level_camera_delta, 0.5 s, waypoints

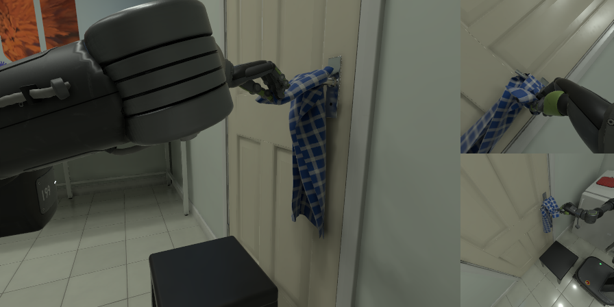R 97 -11 611, 64 70 31, 63 -71 30, 0, tips 20 49 112, 24 68 113, 10 59 117, -11 57 111, -28 72 99. Camera 974, 0 20 98, 100 1 0

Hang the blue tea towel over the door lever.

R517600515496514508500t502530483i499492498m495482492r500500500l501500500
